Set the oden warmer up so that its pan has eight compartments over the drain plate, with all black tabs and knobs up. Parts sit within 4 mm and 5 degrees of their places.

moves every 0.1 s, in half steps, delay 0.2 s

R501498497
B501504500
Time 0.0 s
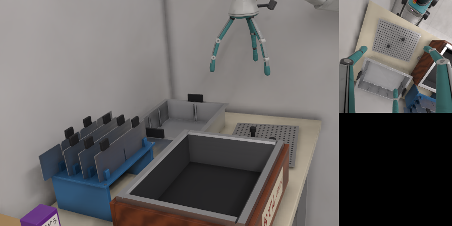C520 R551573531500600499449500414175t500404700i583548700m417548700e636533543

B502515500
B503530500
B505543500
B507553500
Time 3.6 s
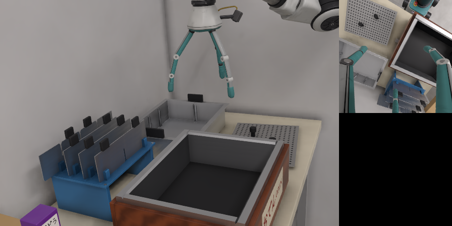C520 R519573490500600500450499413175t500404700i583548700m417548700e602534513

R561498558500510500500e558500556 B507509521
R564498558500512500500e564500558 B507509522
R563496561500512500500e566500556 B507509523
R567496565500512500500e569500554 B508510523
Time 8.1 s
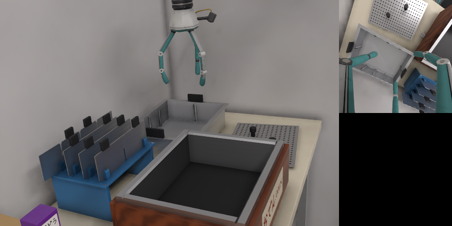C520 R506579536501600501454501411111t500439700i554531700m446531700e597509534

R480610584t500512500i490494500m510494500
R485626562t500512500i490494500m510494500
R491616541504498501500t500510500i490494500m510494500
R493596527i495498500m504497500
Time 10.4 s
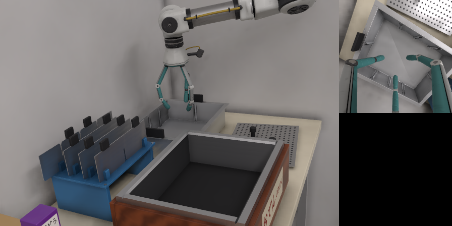C520 R500613560502600504457504410078t500454700i540523700m461522699e585524524

R523590543
R526580547
R525564543
R520542528
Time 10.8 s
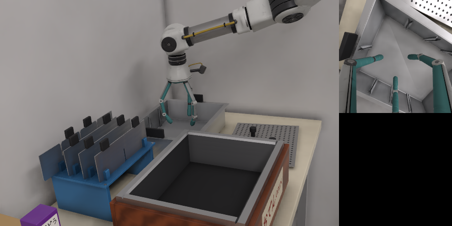C520 R503628566502600503456504410080t500453700i541523700m460523699e578528518

hold
hold
hold
hold
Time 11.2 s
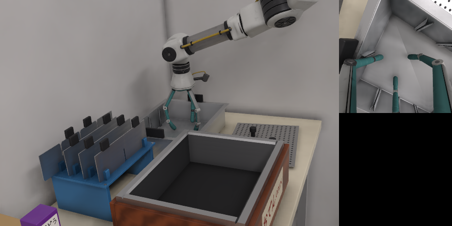C520 R504634570502600503457504410080t500453700i541523700m460523699e574529515

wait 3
R505494493
hold
R507492493
hold
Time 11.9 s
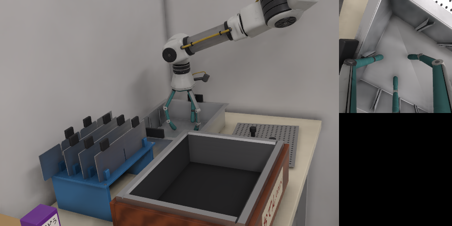C520 R504634570502600504457504410080t500453700i541523700m460523699e574529515

hold
hold
hold
Ri519511499m481511499
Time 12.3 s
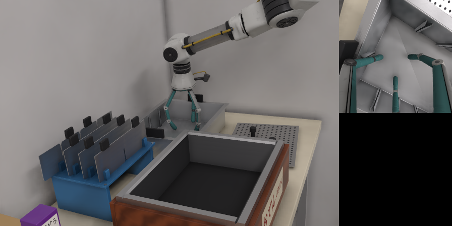C520 R505634569502600504457504410080t500453700i541523700m460523699e575529516

Ri518511499m483510500
Ri519511498m481511498
Ri519511497m481511497
Ri519511496m481511496
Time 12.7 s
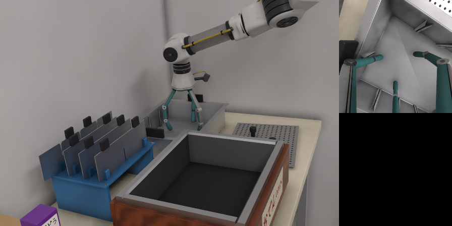C520 R505634569502600504457504410109t500453700i560534699m442534699e575529516

Ri519511495m481511495
Ri518510494m482510494
Ri514508495m486508495
Ri511506496m489506496
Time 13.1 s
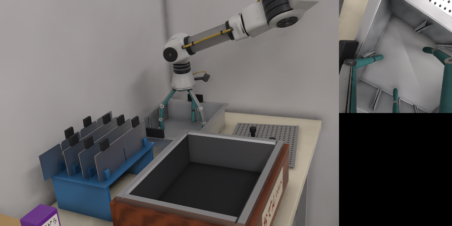C520 R505634569502600504457504410148t500453700i585549693m416548693e575529516

Ri508505497m492505498
Ri507504497m494504498
Ri507504498m494504498
Ri506503498m493504498
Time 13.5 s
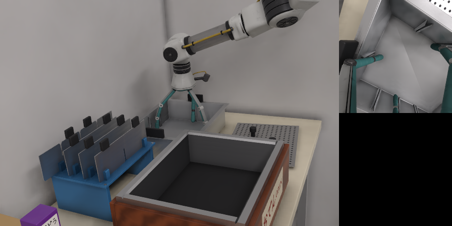C520 R505634569502600504457504410168t500453700i598556688m403556689e575529516

Ri506503498m494503498
Ri506504497m494504497
Ri506504497m493504496
Ri507504496m493504496
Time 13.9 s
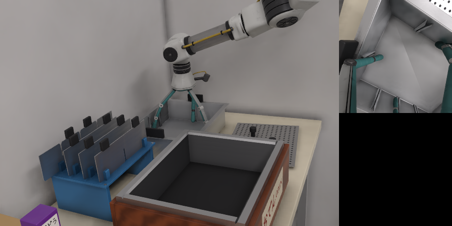C520 R505634569502600504457504410175t500453700i606561686m395561686e575529516

Ri509505494m493503496
R503496494i513506491m491504495
Rt500489500i516507488m489504493
Rt500478499i517507487m485505489
Rt500480499i517506487m481506486
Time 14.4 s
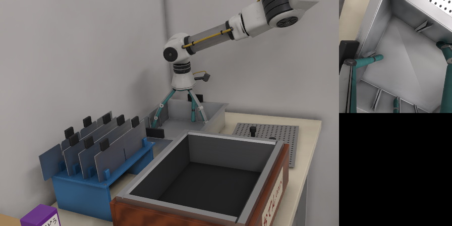C520 R505634570502600504457504410175t500450700i606563686m394563686e575529516

Rt500478499i517507488m481506487
Rt500478498i515508488m482508487
Rt500478498i515510488m483510487
Rt500478497i514513487m485512487
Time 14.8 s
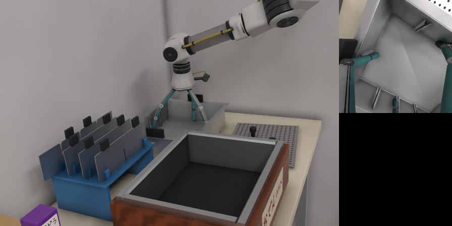C520 R504634569501600504457504410175t500440701i606558687m394558688e575529516

Rt500478497i513515488m487515487
Rt500478497i511517488m488518487
Ri510519488m490521487
Ri510520487
hold
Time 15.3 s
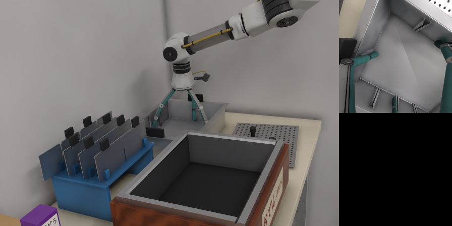C520 R504634569502600504457504410175t500438701i606558687m393557688e575529516

hold
R505490497
R505482497
R505474497
R505466497
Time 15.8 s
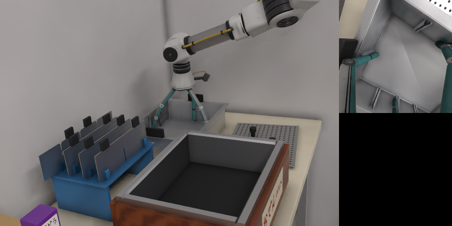C520 R505634569502600505457505410175t500439702i606559687m393559687e576529516

hold
hold
R505478495496500501500
hold
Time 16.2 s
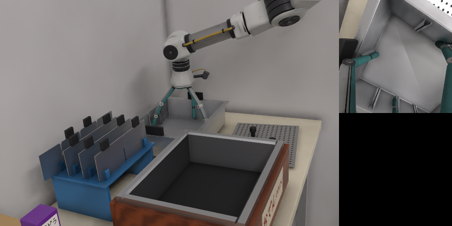C520 R505631570503600505457506410175t500439702i606559687m394559688e578529518

R505482495495500503500
R505486495
R505488495495500503500
hold
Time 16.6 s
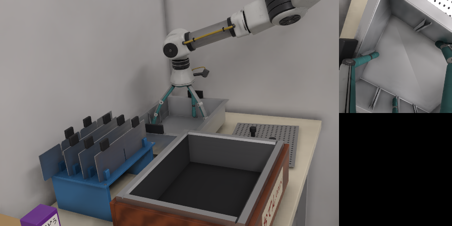C520 R505630570503600505457505410175t500439702i606559687m393559688e579528518

hold
R503466494
R505440495
R505402497
